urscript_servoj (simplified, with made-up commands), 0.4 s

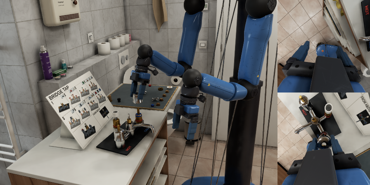R joints -13 9 117 1 -106 -3, 515 -113 1093, 33 9 -94, 28 -96 0, 46. L joints 0 1 117 0 -106 0, 465 215 1032, 20 0 -98, 0 -100 0, 94. Torso joints 836. Base. Camera 1003 980 1564, -39 -85 -36, -90 44 -7
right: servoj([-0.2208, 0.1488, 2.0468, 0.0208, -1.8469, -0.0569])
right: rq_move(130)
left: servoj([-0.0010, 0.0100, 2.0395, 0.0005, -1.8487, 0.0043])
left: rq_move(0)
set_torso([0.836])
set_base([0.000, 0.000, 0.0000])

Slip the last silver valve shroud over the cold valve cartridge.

right: servoj([-0.2265, 0.1554, 2.0208, 0.0341, -1.8278, -0.0849])
right: rq_move(154)
left: servoj([0.0002, 0.0104, 2.0384, 0.0016, -1.8484, 0.0033])
set_base([0.000, 0.000, 0.0001])
